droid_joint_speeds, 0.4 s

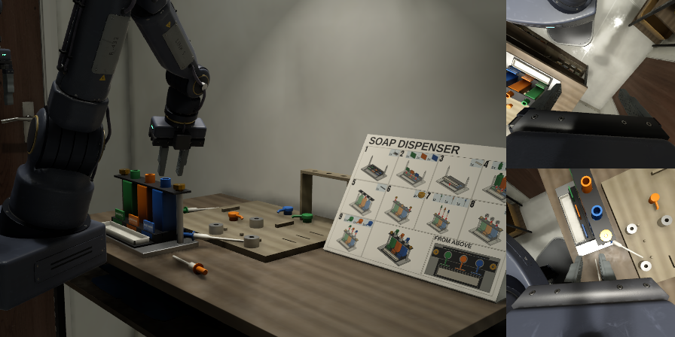R joints -50 -9 -67 130 -5 40 118, 332 -258 980, 26 34 -90, 72 -70 -6, 30. L joints -25 -8 -8 110 -20 84 20, 311 230 1124, 0 0 -100, 0 100 0, 110. Torso joints 519. Base. Camera -790 -903 1192, 92 37 -16, 37 -93 0

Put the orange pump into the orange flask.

[0.23, -0.82, -0.58, -0.04, -0.44, 0.25, -0.75, 0.73, 0.00, 0.00, 0.00, 0.01, 0.00, -0.01, 0.00, 0.00, 0.002, 0.000, 0.000, 0.000]
